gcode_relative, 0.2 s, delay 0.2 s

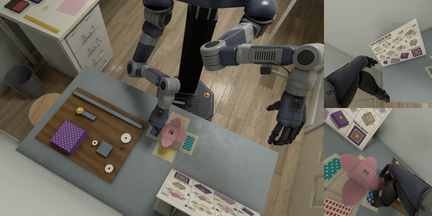R 501 -137 63, 2 0 -100, 96 -29 2, 28, tips 16 18 107, 16 78 108, 6 44 65, -10 42 58, -21 41 52. L 556 234 380, 0 0 -100, -100 0 0, 96, tips 15 12 123, 21 -106 124, 4 -106 125, -13 -107 122, -28 -104 102. Base. Camera 854 -92 1020, -43 -5 -90, -14 99 1

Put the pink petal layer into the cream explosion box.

T1 G91 G1 X-0.2 Y0.3 Z-0.6 A-0.1 B-0.1 C0.2 S12.9
